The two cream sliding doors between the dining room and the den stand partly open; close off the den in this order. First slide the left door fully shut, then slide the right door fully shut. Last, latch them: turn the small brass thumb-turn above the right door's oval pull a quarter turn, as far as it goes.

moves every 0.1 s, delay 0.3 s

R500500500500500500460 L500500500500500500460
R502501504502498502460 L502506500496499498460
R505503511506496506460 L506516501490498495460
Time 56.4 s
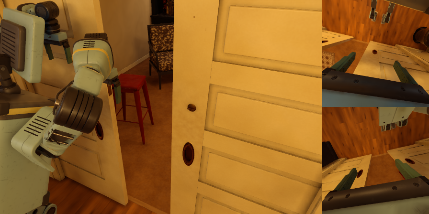C532 R443609442500600501411500546110e446574367 L381593502500600500411500546110e311569514

R510507520510493510460 L509529503484496491460e490528533
R514509526514491514460 L512538503479494488460e486541543
R516511530518490518460 L514544503476491486460e480547543
R517512530521491521460 L514546502473489485460e474552540
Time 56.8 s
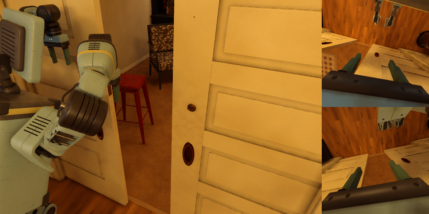C532 R444610445494600507410491542073e449576367 L382598502505599490411509544072e309572518

R519514527521495522463 L514548501473487486465e471555535
R520515525521499523500 L513547501473485486500e469557529
R520516521517503521500 L511543501476484487500e469552521
R518516516512506518500 L509538502479485489500e474545514
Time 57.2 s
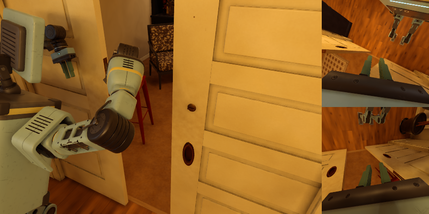C532 R452614457464588531412457522015e464592369 L388617503529586457411540521014e301591536

R517516514509507517500 L508534502481486490500
R520520514505510519500e512580522 L509537503481484490500
R524525515502514521500e502572519 L510539505480482490500
R527532513500518523500e492564509 L508542506479480490500
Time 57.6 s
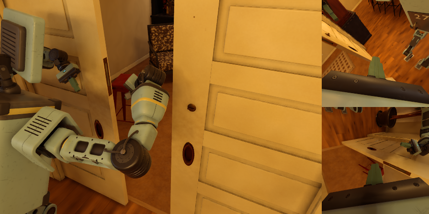C532 R460621466443564552431429513000e475619371 L393636503554560441419557484000e289613545

R529534510498522524500 L507543506479477490500
R531537506496524526500 L506543508480475490500
R532540504496525527500 L505543511481475491500
R532542502496526528500 L505543514482473493500
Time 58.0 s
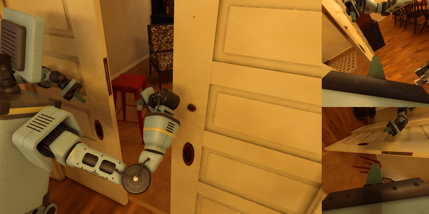C532 R472633472439542567463410522000e476651378 L396653505577533446438556446000e278633547

R532544500496526529500 L504543516483472494500
R533545497497526530500 L502543519484471495500e504534492
R534547495497527531500 L500546521485470497500
R533547494498527531500 L498546522487468498500
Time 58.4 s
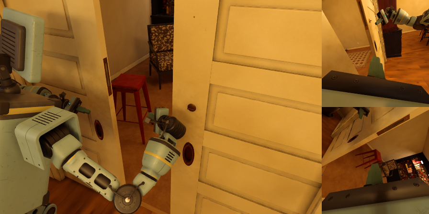C532 R486651473455524586514407533000e466672375 L399672510596511474472542413000e272649544

R533548492499527530500 L496545522488468498500
R533550490500527531500 L494546521488467499500
R532550489501527531500 L491545520489466499500e519546473
R531551487502528530500 L489545520490466499500e522543470
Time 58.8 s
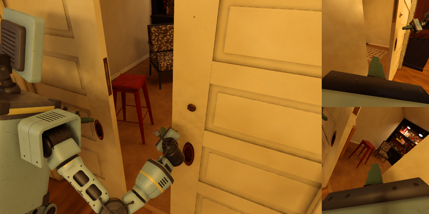C532 R501672470484512598566427519000e453685369 L398692518598505518517521404000e275665539

R531552486504528530500 L487544518490465500500e524541467
R527547486505524527500 L486539515491468500500e523536467
R522539488504520522500 L487532511493473501500e521528471
R516530490503516516500 L489524508495478501500e517519477
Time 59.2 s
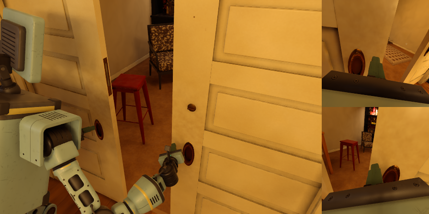C532 R515695465521510597593466484000e442693367 L394712527578511562562506421000e282685528

R511522493502511511500 L491517505496484501500
R506513496501506506500 L495510503498491500500
hold
R500500500500501500500
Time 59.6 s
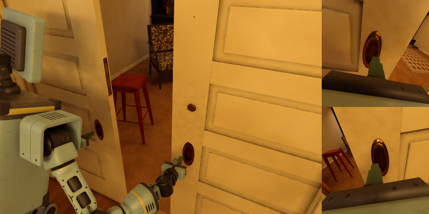C532 R523711460543514589590497457000e436696367 L388725531550519585586500449000e291698515

hold
R500500500
R501500500 L501500501
R505502507 L503502508
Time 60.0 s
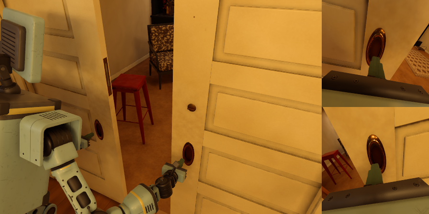C532 R524713459546515588589500453000e436697367 L387727531545520587589500454000e292700513

R511504515 L506505516
R515505521 L510506523e507495507
R517505525 L512505526e510493508
R515503523 L511503524e509494507
R511501519 L509501520e507495505
